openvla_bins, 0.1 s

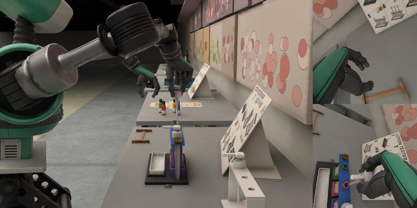R 67 -41 1197, 0 98 18, 52 -16 84, 25, tips 15 26 124, 24 64 126, 6 67 125, -10 43 56, -22 42 51. L -38 -42 1577, 1 98 17, -100 3 -10, 34, tips 15 -22 124, 23 -71 125, 6 -71 125, -10 -41 66, -22 -40 59. Base. Camera 1297, -1 -98 -17

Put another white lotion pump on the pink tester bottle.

129 132 129 128 128 128 26 128 128 128 128 128 128 128 128 128 128 128 128 128 128 128 128 128 128 128 128 128 91 128 128 128 128 128 128 128 128 128 128 128 128 128 128 128 128 128 128
